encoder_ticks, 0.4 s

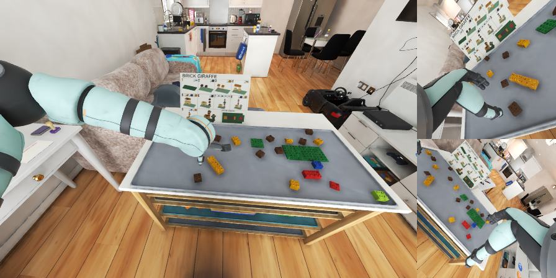R joints -65 82 111 122 139 -97 49, 308 -438 383, 0 0 -100, 100 0 0, 81, tips 13 -10 103, 18 89 104, 3 90 105. L joints 119 42 -101 111 92 -87 136, 516 32 169, 0 0 -100, -99 -17 0, 55, tips 13 -6 105, 18 -73 106, 4 -73 105. Torso joints 184. Base. Head 0 31. Camera 188 -2 552, 73 0 -68, 0 -100 0
1305,2978,3308,3437,3625,940,2605,81,13,-10,103,18,89,104,3,90,105,3400,2524,894,3305,3091,1063,3592,55,13,-6,105,18,-73,106,4,-73,105,184,0,0,2048,2047,2406

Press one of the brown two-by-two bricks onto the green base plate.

1305,2978,3308,3436,3625,939,2604,81,13,-10,103,18,89,104,3,90,105,3306,2477,850,3283,2967,1081,3666,55,13,-6,105,18,-73,106,4,-73,105,184,0,0,2048,2047,2406
